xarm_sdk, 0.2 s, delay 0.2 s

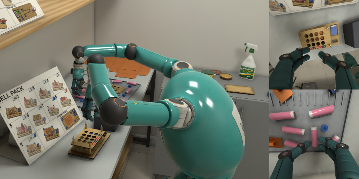R 649 -204 47, 1 1 -100, 8 100 1, 22, tips 0 -20 145, 12 19 147, -12 19 147. L 418 244 167, 3 7 -100, -34 -94 -8, 22, tips 0 20 145, 12 -19 146, -12 -19 146. Base. Camera 28 1426 858, 17 -90 -41, -98 -21 6
right.set_servo_cartesian([649.4, -203.6, 47.4, 179.6, 0.8, 175.4])
right.set_gripper_position(146)
right.move_thumb(0.0, -19.9, 145.4)
right.move_index(11.5, 18.8, 146.6)
right.move_middle(-11.5, 18.8, 146.6)
left.set_servo_cartesian([418.1, 243.8, 166.6, -175.5, -0.3, -19.8])
left.set_gripper_position(148)
left.move_thumb(0.0, 20.2, 145.5)
left.move_index(11.5, -18.9, 146.3)
left.move_middle(-11.5, -18.9, 146.3)
base.move(0.0, 0.0, 0.0)

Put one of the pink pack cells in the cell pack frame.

right.set_servo_cartesian([649.7, -203.3, 32.2, 179.5, 0.9, 175.4])
right.set_gripper_position(148)
right.move_thumb(0.0, -20.7, 145.1)
right.move_index(11.5, 19.1, 146.3)
right.move_middle(-11.5, 19.1, 146.3)
left.set_gripper_position(151)
left.move_thumb(0.0, 20.7, 145.1)
left.move_index(11.5, -18.3, 146.4)
left.move_middle(-11.5, -18.3, 146.4)
base.move(0.1, 0.2, 0.0)
